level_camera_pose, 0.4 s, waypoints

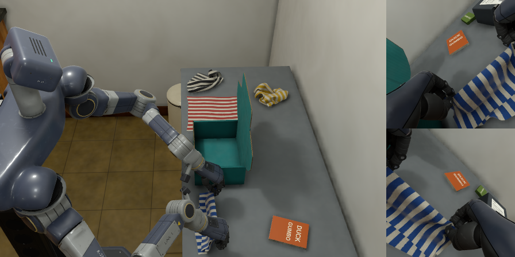R 67 1178 699, -1 100 0, 99 1 16, 0, tips 19 52 119, 17 63 126, 4 52 123, -13 53 122, -28 55 109. L 62 1166 885, -1 100 0, -99 -1 11, 0, tips 14 -57 117, 22 -59 126, 2 -56 125, -12 -51 122, -28 -54 109. Base. Camera 2044, 0 69 72, 100 0 0
R517795425499600500599501516000t500500500i500500500m500500500r500500500l500500500 L516791471499600500401499511000t500500500i500500500m500500500r500500500l500500500 B500500500

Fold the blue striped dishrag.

R521798425499600500598501517000t501523485i503474490m501496498r500501500l500502500 L520795472499600500401499512000t506483488i497523489m502510496
